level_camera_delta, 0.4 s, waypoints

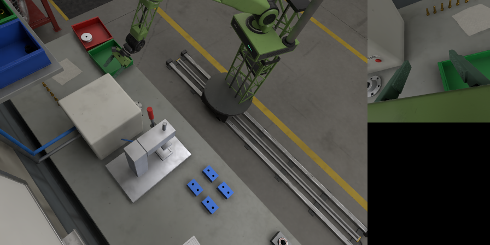R -315 1255 926, -63 57 -53, -64 0 77, 93. Base. Camera 1354, 10 90 43, 99 -11 0

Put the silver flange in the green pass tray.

R623512401500487500500 B500500500
